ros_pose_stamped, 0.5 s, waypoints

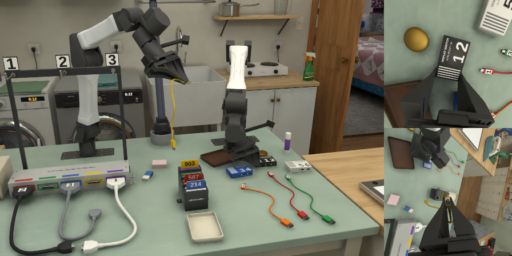R 316 37 334, 45 46 -76, 67 40 63, 10. L 290 300 16, 1 25 -97, 100 0 1, 50. Camera 1367 -162 586, -91 19 -36, 21 98 0
right_pose: {position: {x: 0.3163, y: 0.0371, z: 0.3342}, orientation: {x: 0.440, y: 0.830, z: 0.329, w: 0.098}}
right_gripper: {position: 0.0101}
left_pose: {position: {x: 0.2896, y: 0.3003, z: 0.0159}, orientation: {x: -0.700, y: -0.703, z: -0.091, w: 0.086}}
left_gripper: {position: 0.0501}

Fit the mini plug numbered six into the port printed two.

right_pose: {position: {x: 0.3168, y: 0.0382, z: 0.3323}, orientation: {x: 0.439, y: 0.830, z: 0.329, w: 0.096}}
right_gripper: {position: 0.0001}
left_pose: {position: {x: 0.2889, y: 0.3000, z: 0.0399}, orientation: {x: -0.702, y: -0.701, z: -0.092, w: 0.087}}
left_gripper: {position: 0.0396}
